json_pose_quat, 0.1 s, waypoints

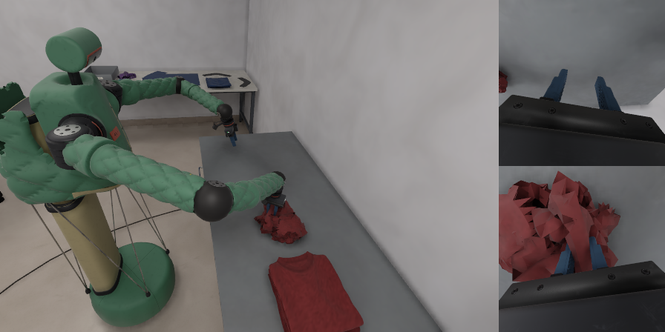R 843 -237 880, 0 0 -100, -82 58 0, 25. L 728 233 1031, 29 0 -96, 28 95 9, 50. Base. Camera 488 -1086 1814, 20 79 -58, 98 -21 5
{"right": {"position": [0.843, -0.237, 0.880], "rotation": [0.002, -0.461, 0.887, 0.001], "gripper": 0.025}, "left": {"position": [0.728, 0.233, 1.031], "rotation": [0.147, 0.149, 0.978, 0.023], "gripper": 0.050}, "base": [0.000, 0.000, 0.000]}

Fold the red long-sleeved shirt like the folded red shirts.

{"right": {"position": [0.842, -0.237, 0.880], "rotation": [0.000, -0.461, 0.887, 0.002], "gripper": 0.011}, "left": {"position": [0.729, 0.233, 1.031]}}
